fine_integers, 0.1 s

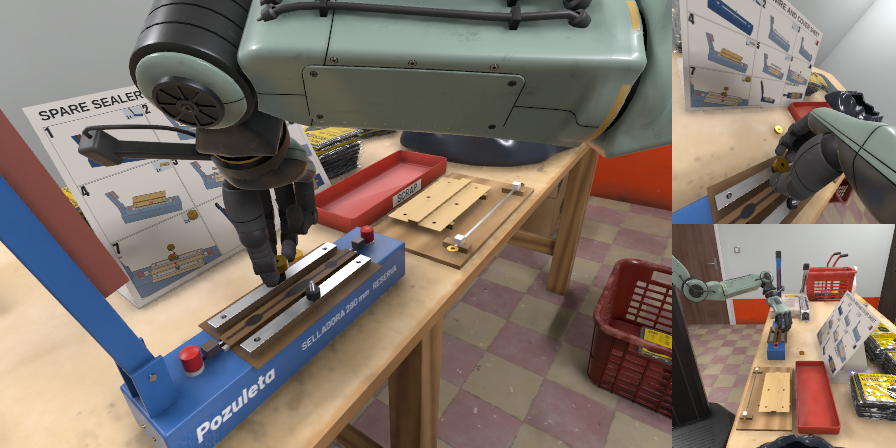R 113 602 100, 0 0 -100, 98 20 0, 28, tips 19 33 149, 31 80 150, 8 79 150, -13 48 80. Base. Camera -239 406 352, 83 28 -48, 27 -96 -9
11343,60248,9986,-19906,-24254,9,2782,1948,3260,14895,3125,7986,15013,816,7918,15011,-1333,4809,7954,0,0,0

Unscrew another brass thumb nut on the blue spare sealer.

11343,60171,10006,-20235,-24128,-9,2747,1933,3274,14894,3124,7991,15011,814,7911,15015,-1332,4809,7965,13,-2,1
